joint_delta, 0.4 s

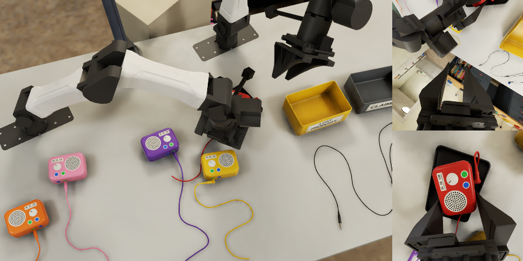R joints 54 53 55 65 74 108, 293 176 21, -16 26 -95, 79 61 3, 75. L joints -7 -3 84 74 56 -7, 361 243 248, 41 -52 -75, 25 85 -45, 36. Camera 746 -201 1041, -40 23 -89, 49 87 1

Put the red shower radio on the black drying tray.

R500500437572504499500
